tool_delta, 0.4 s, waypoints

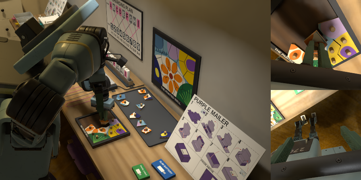R -124 579 849, 0 100 0, 22 0 -97, 110. L -167 1010 1294, 0 100 0, 92 0 -40, 11. Base. Camera 1873, 0 54 84, 100 0 0

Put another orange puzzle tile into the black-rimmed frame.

R500500500 L500500513500500500497 B500500500
